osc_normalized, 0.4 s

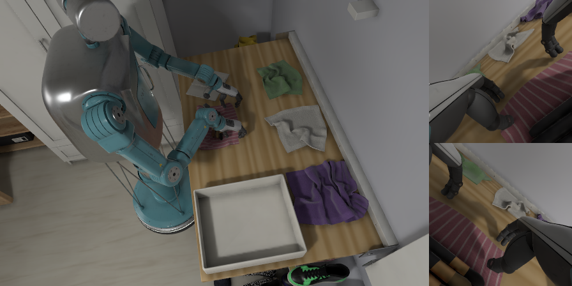R 436 -54 809, -1 7 -100, 99 -12 -2, 42, tips 15 18 125, 21 75 126, 4 75 126. L 461 120 810, -3 -6 -100, -99 12 2, 42, tips 15 -19 124, 21 -75 125, 4 -76 125. Base. Camera 328 -798 1915, 1 55 -84, 98 -18 -11

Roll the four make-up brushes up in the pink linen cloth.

[-0.005, -0.005, -0.051, -0.012, 0.007, 0.000, 0.11, 0.000, 0.000, 0.000, 0.000, 0.000, 0.000, 0.000, 0.000, 0.000, -0.007, -0.048, -0.051, -0.012, 0.007, 0.028, 0.13, 0.000, 0.000, 0.000, 0.000, 0.000, 0.000, 0.000, 0.000, 0.000, 0.000, 0.000, 0.000]
